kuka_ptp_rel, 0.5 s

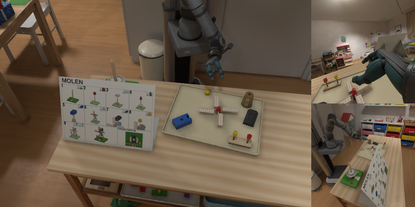R joints 38 33 51 131 36 -74 23, 559 -9 168, 90 13 -42, 28 -90 33, 32, tips 13 8 105, 12 70 105, 5 37 63. Torso joints 498. Base. Camera 1433 -417 1055, -66 9 -75, 18 98 -5

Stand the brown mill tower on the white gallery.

PTP_REL {A1 -19.75, A2 18.70, A3 3.02, A4 -22.54, A5 15.03, A6 -10.35, A7 -5.43}
GRIP(32.1)
